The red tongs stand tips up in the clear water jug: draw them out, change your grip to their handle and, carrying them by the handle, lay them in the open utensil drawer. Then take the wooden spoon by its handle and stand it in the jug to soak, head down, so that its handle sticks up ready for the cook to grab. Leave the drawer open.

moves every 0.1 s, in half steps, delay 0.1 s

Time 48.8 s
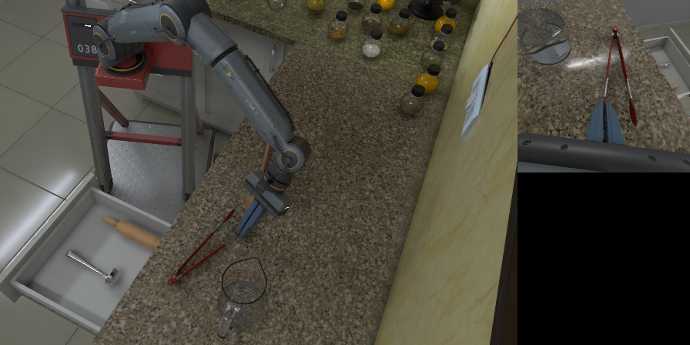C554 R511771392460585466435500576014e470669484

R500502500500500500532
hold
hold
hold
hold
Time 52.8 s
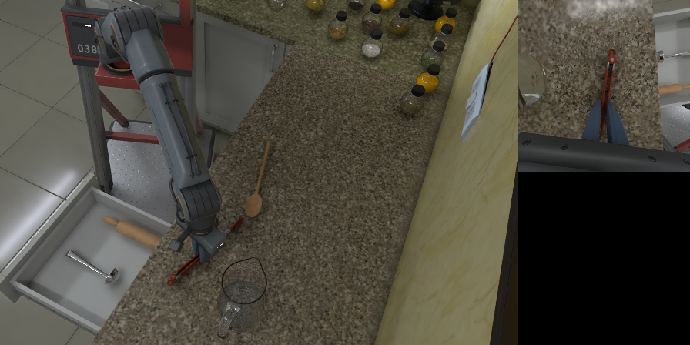C554 R486773375500600500428500569012e444668466

R500500500500500500494
hold
hold
hold
hold
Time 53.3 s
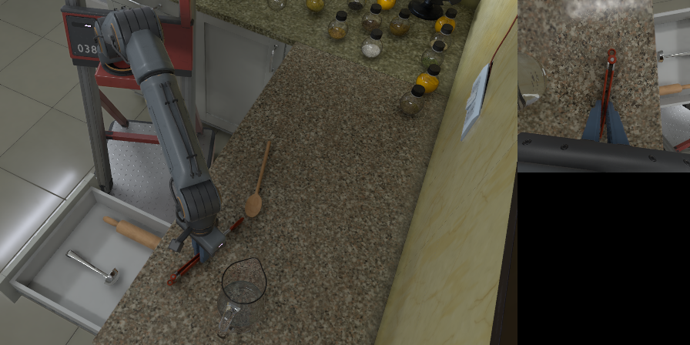C554 R486773375500600500428500569012e444668466

R500484500
R500468500
R500450500
R498442500
R498448500
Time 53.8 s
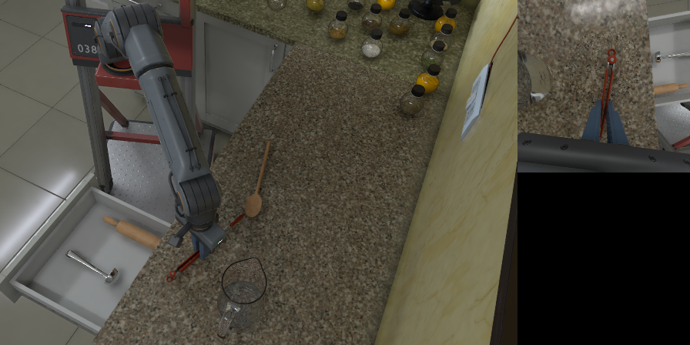C554 R486766375500600500428500569012e444666468

R500462500
R500480500
R500492500
hold
hold
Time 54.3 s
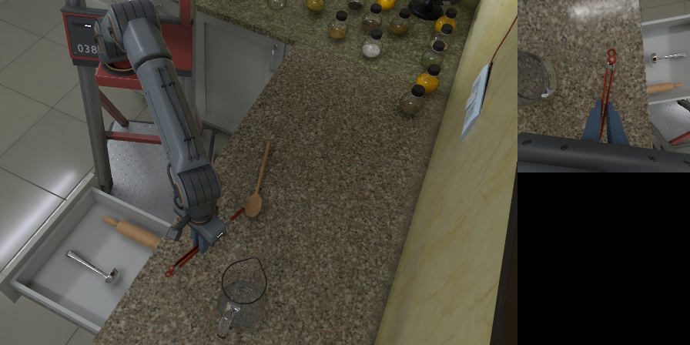C554 R485759375500600500428500569012e443664469

R480496508500502500500
R458494516500504500500
R430488528500508500500
R412488536502512500500
R398488540500514500500
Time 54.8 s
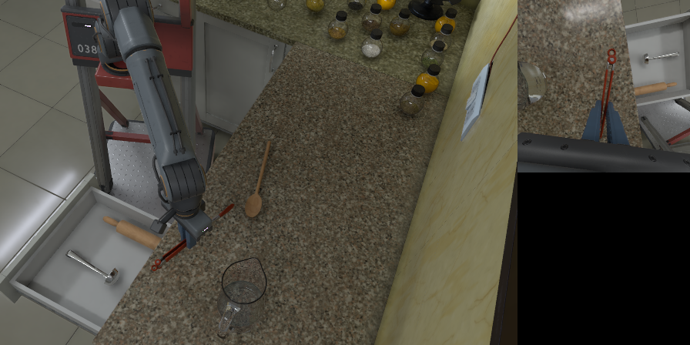C554 R475758379500600500430500572012e439659472

R394494540500516500500
R396500542502518500500
R396506542502520500500
R398514544502522502500
R398522544500524502500
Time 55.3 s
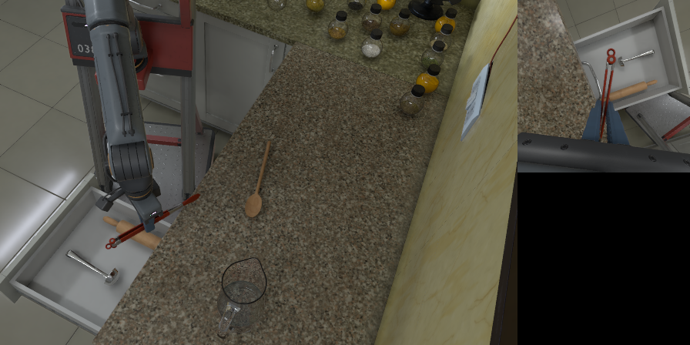C554 R448758390501600500443501582012e425646483

R404536542500528502500
R408546542500532500500
R416560540502534500500
R422570538502536500500
R434580534500536502500
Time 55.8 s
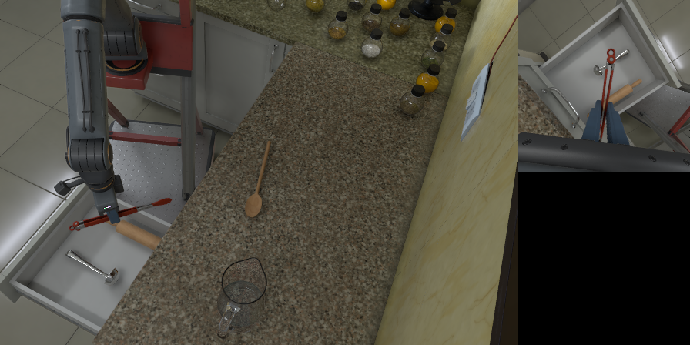C554 R422772401501600500471500596012e414642488

R444582532500536502500
R462570524500530500500
R476550514500522500500
R490526506
hold
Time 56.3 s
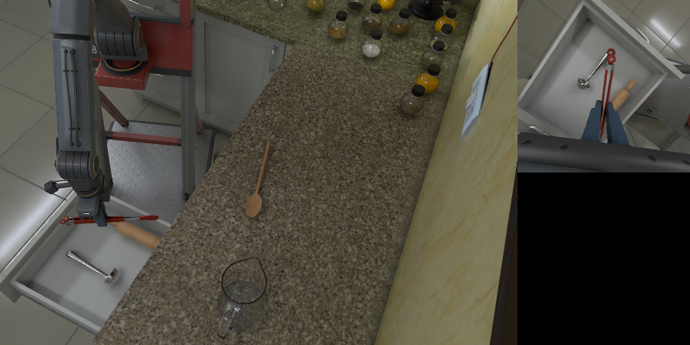C554 R412788406500600500494500600012e411645483

hold
hold
R498520504500508500500
R496544506500516500500
R492576510500524500500
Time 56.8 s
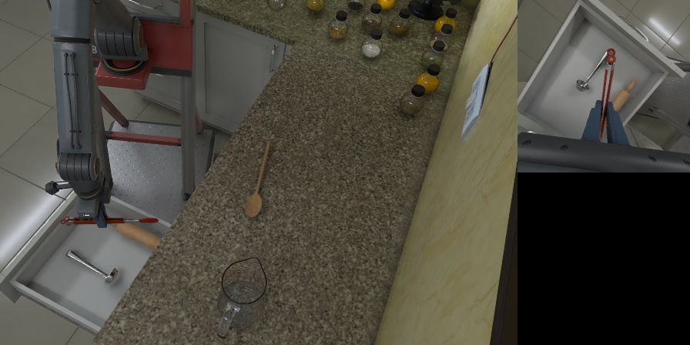C554 R412791406500600500498500600012e411646482

R490592510500532500500
R488606512500538500500
R488608514498538500500
R488606514498536500500
R490600514500534500500
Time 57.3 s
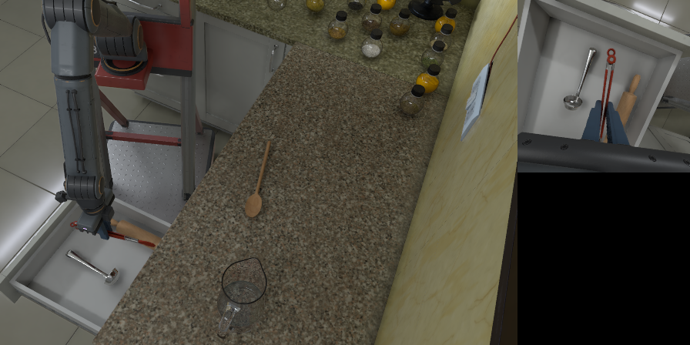C554 R409819409500600500531500595011e409659466

R492586508500526500500
R496572504498514500500
R498560502498506500500
R500554502
R500546500
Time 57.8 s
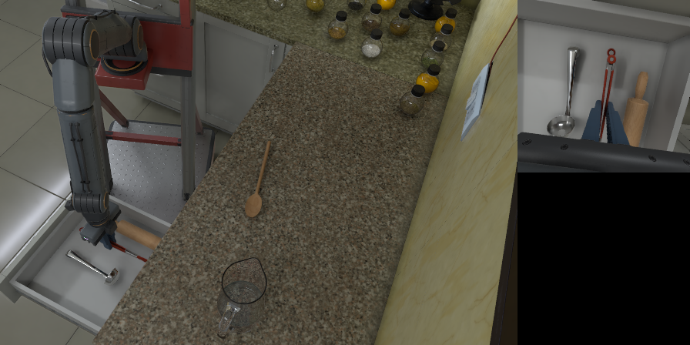C554 R407837411500600500544500590012e408670457

R500538500500500500538
R500522500
hold
hold
hold
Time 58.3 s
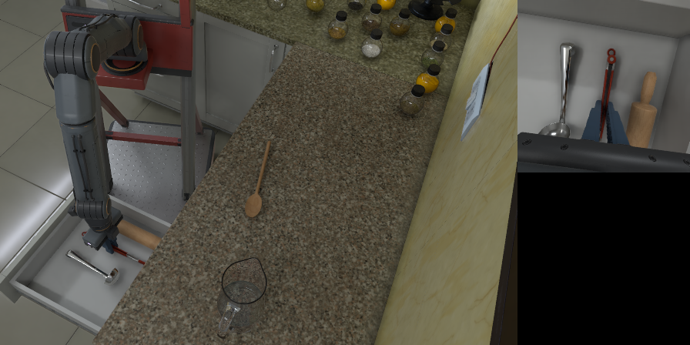C554 R407844411500600500544500590021e408677453

hold
hold
hold
hold
hold
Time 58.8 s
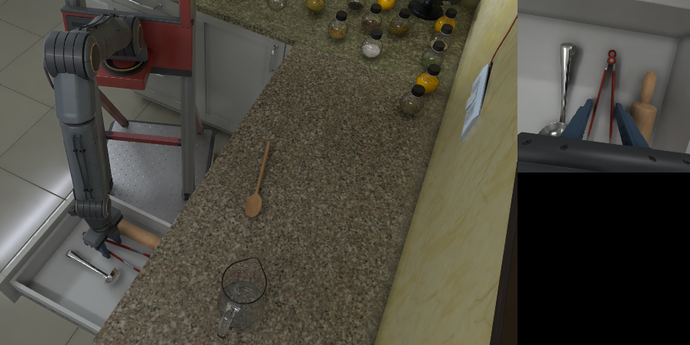C554 R407844411500600500544500590050e408676453

R500480500500496500500
R500456500500494500500
R500426500500490500500
R502406500500486502500
R508394504498482502500
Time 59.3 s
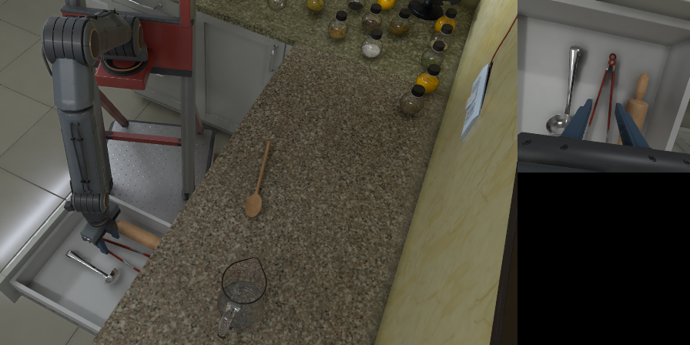C554 R408830411499600500537501593050e409666460

R518394512500478502500
R536402522500476502500
R552410528500474502500
R562418534500470502500
R566422538500470502500
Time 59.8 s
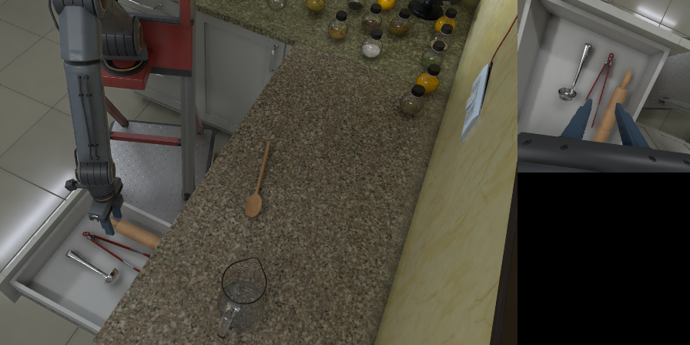C554 R416807416498600498518502598050e413651475

R570426540500470502500
R572428538500470502487
R576432538502468502500
R578434538500468502500
R580436540500468502500
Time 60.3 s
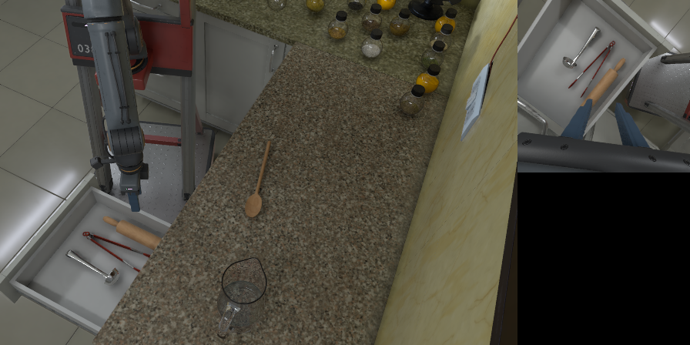C554 R435788426496600496489503599046e421639495

R582438540500468502500
R584444540500466502500
R586448540500466500500
R590452540500466500500
R592454538500464502500
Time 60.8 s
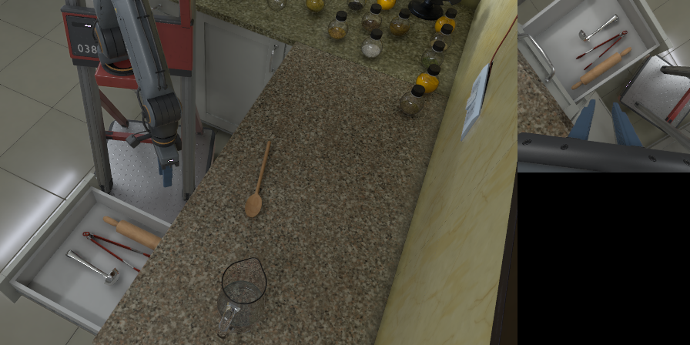C554 R457773437495600494460504592037e425632511

R594458540500464502500
R596462540500464502500
R598470538500464502500
R600474536500464502500
R602480538500464502500
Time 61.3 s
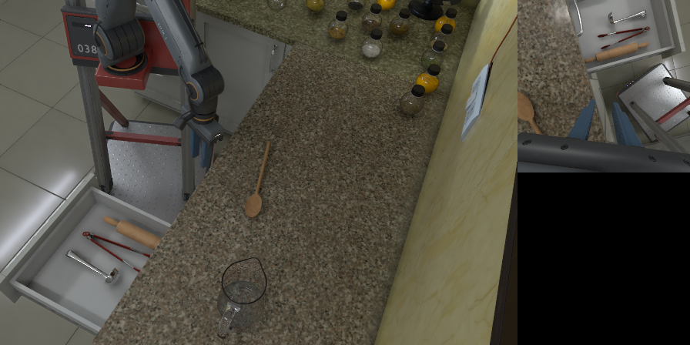C554 R482763448494599491432503574037e429631519

R604484538500464500500
R604490538500466500500
R604492536500466502500
R604498536500464502500
R602502534500466500500
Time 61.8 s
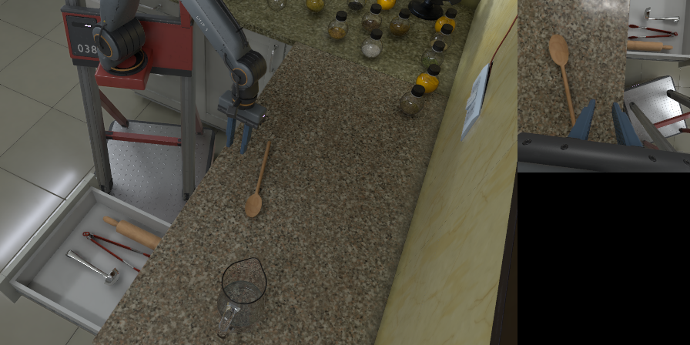C554 R509759458495599488412501548037e439633520

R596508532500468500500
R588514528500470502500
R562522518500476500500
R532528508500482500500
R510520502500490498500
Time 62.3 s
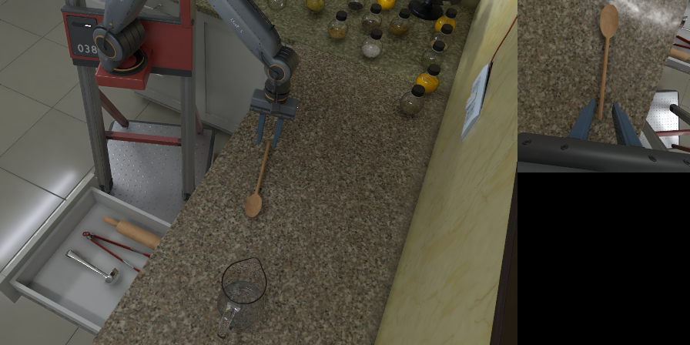C554 R530763465496599487403500524037e452639519

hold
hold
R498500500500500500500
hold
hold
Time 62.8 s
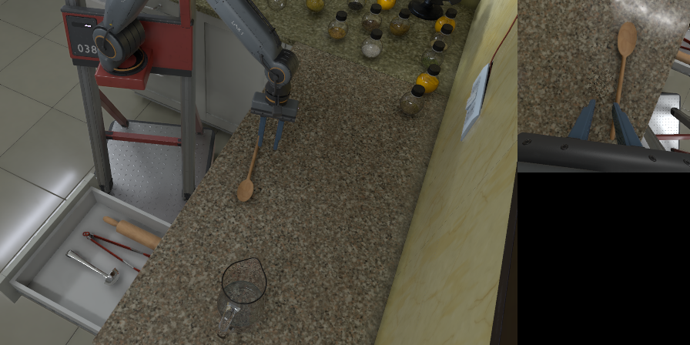C554 R530765466497599487402500521037e454639518

hold
R494502516
R488504534
R480504556
R474508566
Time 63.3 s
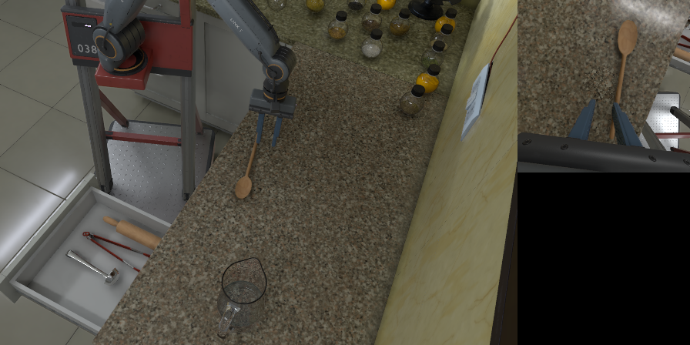C554 R529765470497599486402500521037e453638520

R478520558
R484532538
R492536520
R496528508
R500518500
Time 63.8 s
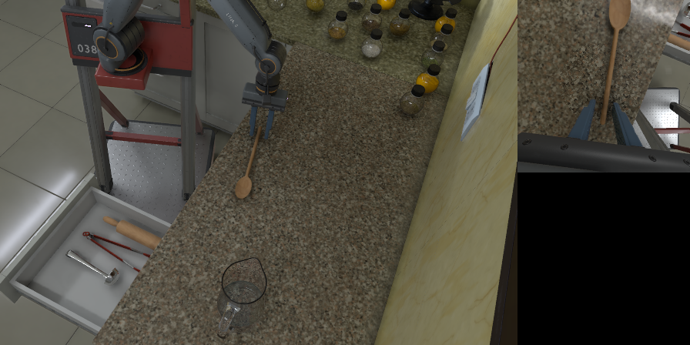C554 R524772481497599486402500521037e450636525

hold
hold
R500500500500500500464
hold
hold
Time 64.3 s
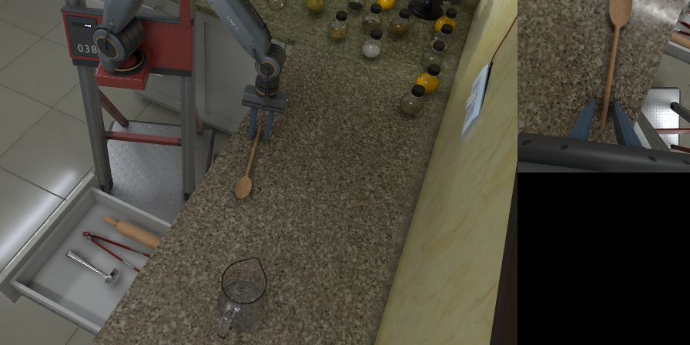C554 R524773481497599487402500521036e451637524

hold
hold
hold
hold
hold
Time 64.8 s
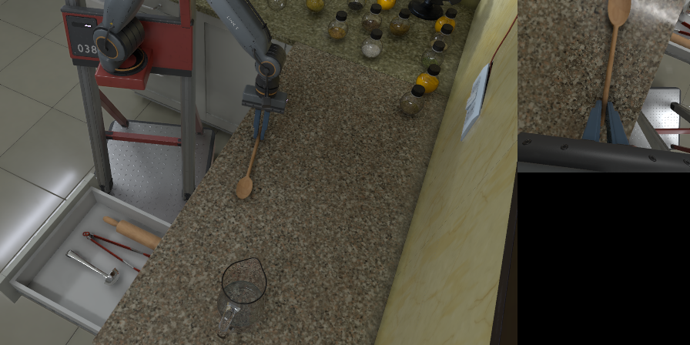C554 R524773481497599487402500521011e451637524

R506480496502504494500
R512456490506508490500
R514430472510512482500
R514418456512514478500
R510408442512518474500
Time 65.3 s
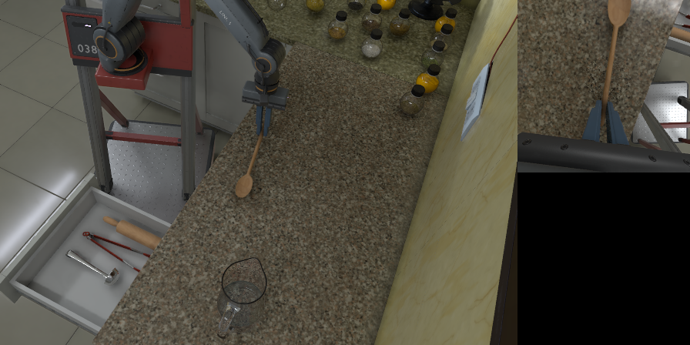C554 R527763477506600492404508528011e446635524

R508410434512518474500
R506410430512518476500
R506410428512516476500
R504412428512516474500
R500412426514518474500
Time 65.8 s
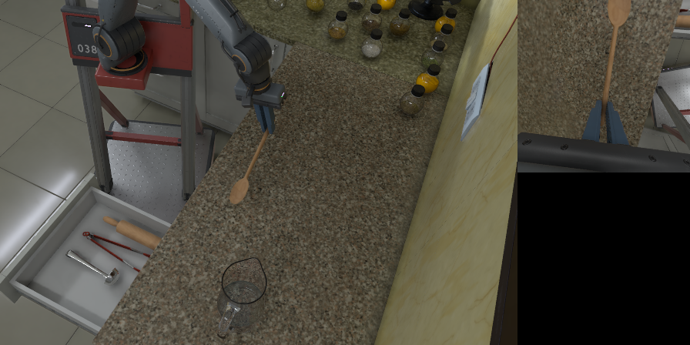C554 R529739460528596501413524544011e435632522

R500414426514518476500
R498414424512518476500
R496416424512518476500
R494414420512518474500
R494418418512516474500
